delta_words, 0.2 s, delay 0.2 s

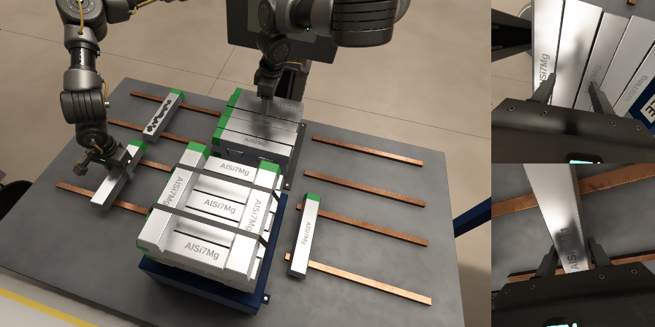R -378 746 462, 1 100 0, -96 0 29, 54. L 81 622 649, 0 100 0, -31 0 -95, 62. Base. Camera 788, 2 83 56, 100 -2 0

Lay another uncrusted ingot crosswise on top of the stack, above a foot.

R right 45 up 53 away 23 tipaway 0 close 10 L right 45 up 4 near 58 cw 14 B500500500
